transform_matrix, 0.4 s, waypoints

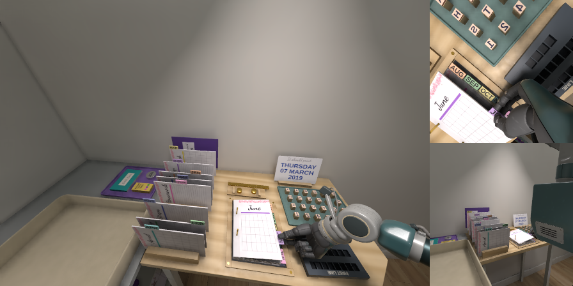R 371 -230 51, 12 88 -47, 6 -48 -88, 4, tips 15 38 123, 22 58 125, 7 57 125, -10 43 56, -22 42 51. Base. Camera 141 -4 580, 84 0 -55, 0 -100 0
matrix: 0.991 0.058 0.121 0.371 -0.079 -0.475 0.876 -0.230 0.108 -0.878 -0.466 0.051; gripper: 0.004; thumb: 0.015 0.038 0.123; index: 0.022 0.058 0.125; middle: 0.007 0.057 0.125; ring: -0.010 0.043 0.056; little: -0.022 0.042 0.051
base: 0.000 0.000 0.000

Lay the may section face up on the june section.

matrix: 0.991 0.062 0.115 0.369 -0.071 -0.481 0.874 -0.251 0.109 -0.875 -0.472 0.071; gripper: 0.015; thumb: 0.015 0.033 0.124; index: 0.024 0.062 0.125; middle: 0.006 0.062 0.125; ring: -0.010 0.041 0.062; little: -0.022 0.040 0.057
